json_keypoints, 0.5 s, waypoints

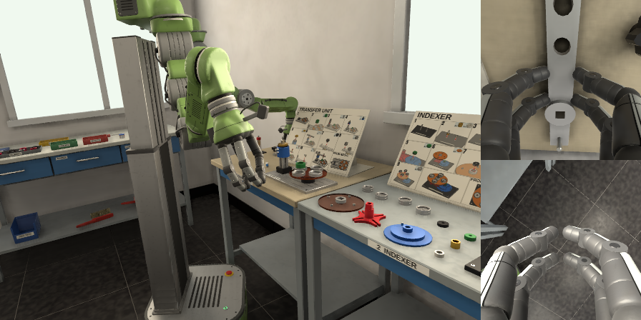R 316 -696 240, 29 -22 -93, -36 -93 10, 4, tips 18 -10 147, 18 10 147, -18 10 147, -18 -10 147. L 538 467 14, 0 0 -100, -54 84 0, 24, tips 18 20 146, 18 -20 146, -18 -20 145, -18 20 146. Base. Camera 330 -1322 455, -5 96 -26, 100 3 -8
{"right": {"points": [281.4, -669.6, 351.5, 320.5, -684.3, 238.4, 311.6, -706.7, 240.8], "thumb": [18.4, -9.9, 146.7], "index": [18.4, 10.3, 147.0], "middle": [-18.4, 10.3, 147.0], "ring": [-18.4, -9.9, 146.9]}, "left": {"points": [538.4, 467.5, 133.9, 526.0, 485.7, 13.9, 549.6, 448.9, 13.8], "thumb": [18.3, 19.8, 145.7], "index": [18.4, -19.9, 145.7], "middle": [-18.4, -19.9, 145.4], "ring": [-18.4, 19.8, 145.5]}, "base": [0.0, 0.0, 0.000]}

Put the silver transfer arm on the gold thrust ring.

{"right": {"points": [281.1, -669.9, 351.2, 319.9, -684.9, 238.0, 311.1, -707.2, 240.5], "thumb": [18.4, -10.1, 146.5], "index": [18.4, 10.6, 147.1], "middle": [-18.4, 10.6, 147.1], "ring": [-18.4, -9.6, 146.1]}, "left": {"points": [539.4, 467.3, 175.9, 530.9, 479.5, 56.0, 546.3, 455.4, 55.8], "thumb": [18.3, 1.3, 137.7], "index": [18.4, 7.1, 133.7], "middle": [-18.4, 6.1, 134.4], "ring": [-18.4, -6.1, 133.5]}, "base": [-0.3, -0.2, 0.000]}
